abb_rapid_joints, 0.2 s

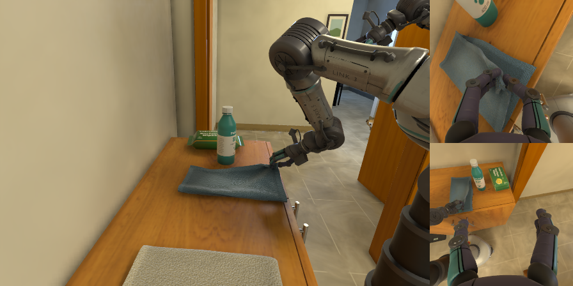R joints 152 70 65 129 103 63 -66, 314 -167 350, 64 37 -67, 58 -81 11, 83, tips 0 -50 96, 8 49 97, -8 49 97. L joints 108 6 35 123 40 72 16, 342 100 60, 68 17 -71, -31 -81 -49, 2, tips 0 6 95, 8 -6 98, -8 -9 97. Torso joints 328. Camera -5 615 371, 70 -60 -38, -64 -77 1
T_ROB_R: MoveAbsJ [152.1,70.0,65.3,129.4,103.0,62.5,-65.7], vmax, fine, tool0;
T_ROB_R: g_MoveTo 83.2;
T_ROB_R: Set_thumb [0.0,-49.8,96.1];
T_ROB_R: Set_index [7.6,49.0,96.9];
T_ROB_R: Set_middle [-7.6,49.0,96.9];
T_ROB_L: MoveAbsJ [107.9,6.5,35.4,122.8,40.1,72.2,16.0], vmax, fine, tool0;
T_ROB_L: g_MoveTo 2.2;
T_ROB_L: Set_thumb [0.0,6.5,95.5];
T_ROB_L: Set_index [7.6,-5.5,97.5];
T_ROB_L: Set_middle [-7.6,-8.6,97.0];
Set_torso [328.1];

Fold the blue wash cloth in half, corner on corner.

T_ROB_L: MoveAbsJ [102.6,1.9,35.5,115.8,41.3,72.6,15.6], vmax, fine, tool0;
T_ROB_L: g_MoveTo 0.0;
T_ROB_L: Set_thumb [0.0,3.2,94.2];
T_ROB_L: Set_index [7.6,0.0,95.3];
T_ROB_L: Set_middle [-7.6,-5.6,95.9];
